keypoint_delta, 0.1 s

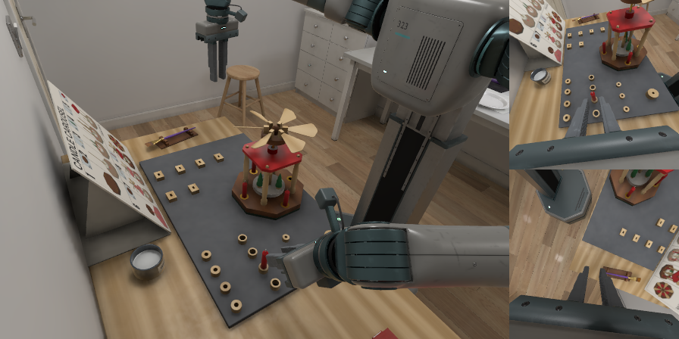R -95 398 978, -1 100 0, -68 -1 -73, 25. L 80 511 374, -34 77 54, 85 1 52, 25. Base. Camera 622, 4 62 78, 100 -6 0

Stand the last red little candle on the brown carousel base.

R500500500 L498509500500500500500500500 B500500500
